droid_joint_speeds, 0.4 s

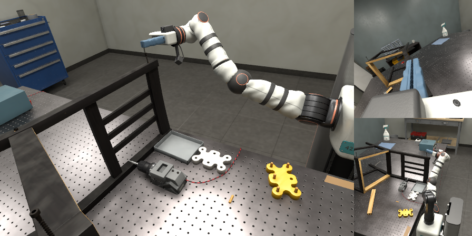R joints 133 66 47 29 -91 -35, 249 -707 393, 93 -37 5, -36 -92 -15, 3. Torso joints 531. Camera 876 -182 627, -68 -47 -56, -51 86 -10

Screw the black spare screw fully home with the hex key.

[-0.36, 0.12, 0.28, 0.22, 0.00, 0.22, 1.00, 0.000]
